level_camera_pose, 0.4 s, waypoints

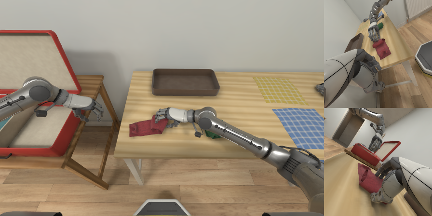R 5 609 401, -53 84 13, -81 -55 21, 53, tips 13 16 134, 25 85 136, 7 86 135, -12 86 131. L -329 532 376, -1 100 0, -96 -1 -27, 36, tips 14 -24 135, 25 -77 136, 6 -77 135, -12 -77 131. Base. Head 0 50. Camera 1467, 0 77 64, 100 0 0
R501652350447584513419445521053t500500500i500500500m500500500r500500500 L418633344499600500404499473036t500500500i500500500m500500500r500500500 B500500500 E500500

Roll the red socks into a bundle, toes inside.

R501653350447584513419445521051t500502500i500498500m500498500r500498500 Lt500501499
